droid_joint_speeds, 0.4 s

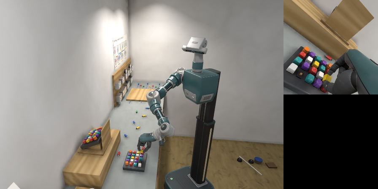R joints 70 -14 -98 65 27 -104 113, 565 166 78, 20 -18 -96, 81 -53 26, 6, tips 15 31 124, 16 60 126, 7 44 66, -10 42 59, -21 41 54. Torso joints 776. Base. Camera 956 1060 866, -37 -84 -39, -91 40 0

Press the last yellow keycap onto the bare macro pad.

[0.00, -0.02, 0.00, -0.05, 0.00, 0.02, -0.02, 1.00, 0.000, 0.000, 0.000, 0.000, 0.000, 0.000, 0.000, 0.000, 0.000, 0.000, 0.000, 0.000, 0.000, 0.000, 0.000, 0.000, 0.032, 0.048, 0.000]
